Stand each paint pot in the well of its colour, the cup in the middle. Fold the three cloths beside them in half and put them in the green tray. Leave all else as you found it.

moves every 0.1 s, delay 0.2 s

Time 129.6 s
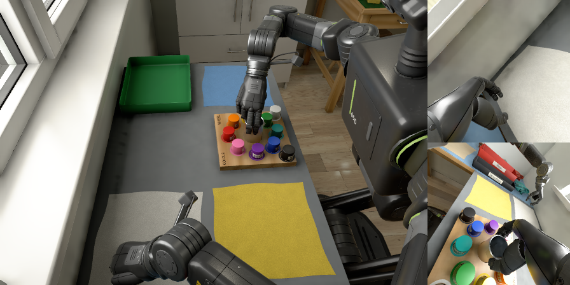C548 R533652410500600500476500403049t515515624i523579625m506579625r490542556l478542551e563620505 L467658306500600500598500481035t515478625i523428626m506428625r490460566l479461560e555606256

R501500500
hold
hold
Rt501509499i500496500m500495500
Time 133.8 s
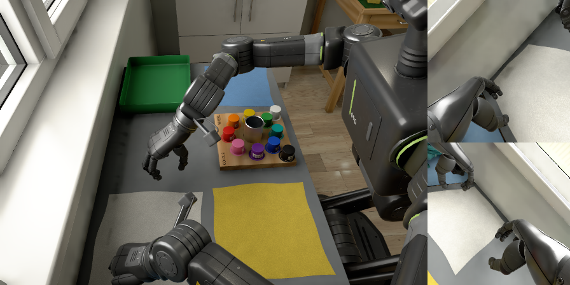C548 R472651363501600500405501469045t515517624i524577625m506577625r490540566l479539560e521618443 L466660306500600500598500482045t515483625i523423626m506423625r490460566l479461560e555607256

R488519490 L501502501500499500500
R492519494e501506490 L501501502
R496514496e500504494 L501501502
R499506499
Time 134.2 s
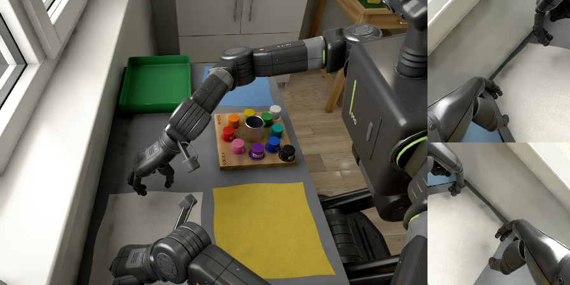C548 R466659356501600500403501476045t515517624i524577625m506577625r490540566l479539560e521621435 L466661306500600500598500482045t515483625i523423626m506423625r490460566l479461560e555607256

hold
hold
hold
hold
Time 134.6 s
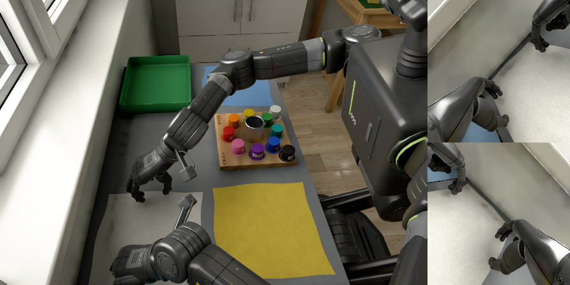C548 R465662356500600500403500476045t515517624i524577625m506577625r490540566l479539560e521621434 L466662306500600500598500482045t515483625i523423626m506423625r490460566l479461560e555608256

hold
hold
R501498502
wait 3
R501503501 L501503500
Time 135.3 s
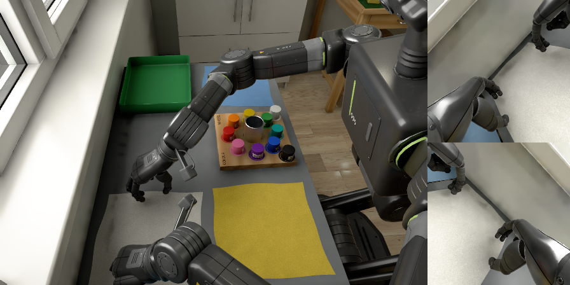C548 R465662356500600500403500476045t515517624i524577625m506577625r490540566l479539560e521621435 L466662306500600500598500482045t515483625i523423626m506423625r490460566l479461560e555608256

R501507501 L501507501
R501510501 L501509501
R501509501 L501508501
R501508500 L501507501
R501505501 L501505501
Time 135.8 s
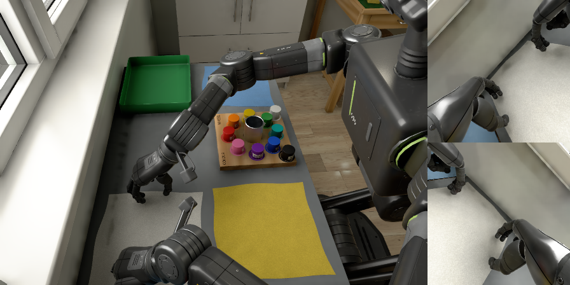C548 R465665356500600500403500476045t515517624i524577625m506577625r490540566l479539560e522623435 L466665306500600500598500482045t515483625i523423626m506423625r490460566l479461560e555609257

R501503501 L501503501
R501502501 L501502501
hold
R501501501 L501501501
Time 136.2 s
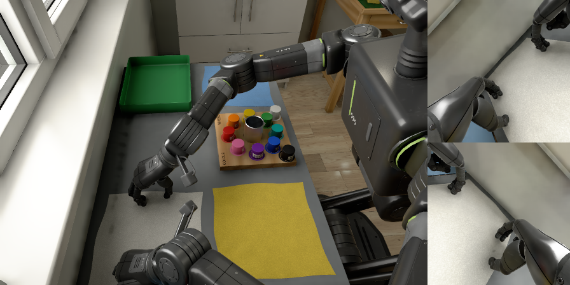C548 R465667356500600500403500476045t515517624i524577625m506577625r490540566l479539560e522624435 L466667306500600500598500482045t515483625i523423626m506423625r490460566l479461560e555610257

hold
Li501500500
Ri500499500
Rm500499501 Li501500499
Rt500503500i500497500m500498500 L501501501t500497500i500502500m500503500
Rt501506500r500500499 Lt501491499i499505500r500500499l500500499
Rt501517497i499493499m500493498r500500497l500500498 Lt501481496i499509499m500508498r500500497l500500497
Rt502528494i499488498m500488497l501500497 Lt502474493i499514497m500512496
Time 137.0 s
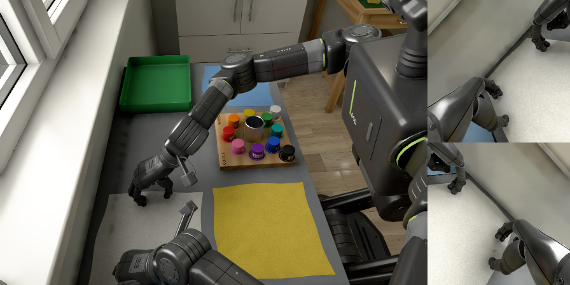C548 R465667356500600500403500476044t515517624i524576625m506577625r490540566l479539560e522625434 L466667306500600500598500483044t515483625i524424625m506424625r490460566l479461560e555610257

Rt502526493i499488497m500489497r500500497 Lt501485496i499511498m500509498r500500497l500500497
Rt501510498i500491499m500494500r500500497l501501497 Lt499515503i500495501m500494502r500500502l500500502
Rt499481505i501505502m500506503r500500502l500500502 Lt498518505i501493502m500493503r500500502l500500502
Rt498478506i501509503r500500502l500500502 Li501492502m500495502
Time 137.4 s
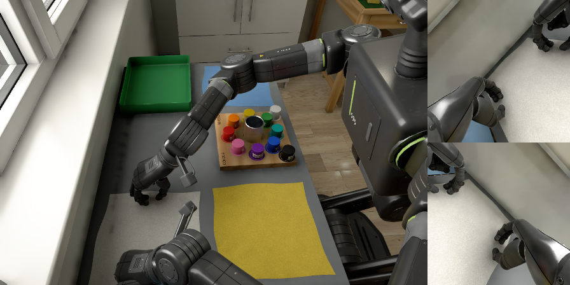C548 R464668356500600500403500476007t517543619i523566623m506565622r490540563l479539557e522625434 L466668306500600500598500482011t517460619i523434624m506435622r490460563l479461556e555610257

Ri501510502 Lt500505501r500500501l500500501
Ri501509501m500503501r500500502l500500501 Li501494501
Rt500495501i501508501l500500501
Ri501508501 Li501494501
